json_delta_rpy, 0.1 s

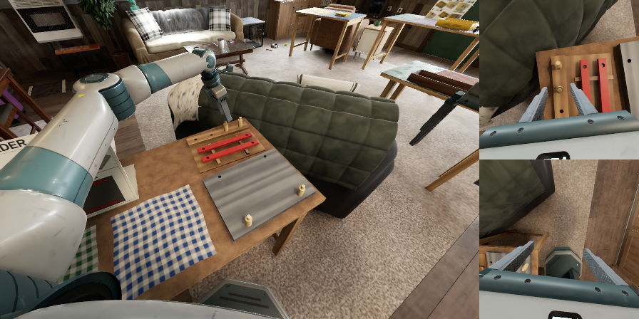R 489 -432 1077, 0 0 -100, -82 -57 0, 128. L 820 189 911, 17 -21 -96, -78 -63 0, 58. Base. Head 9 48. Camera 134 11 1387, 66 11 -75, 16 -99 0

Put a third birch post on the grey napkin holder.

{"left": {"position": {"x": 0.1, "y": 0.0, "z": -12.8}}}
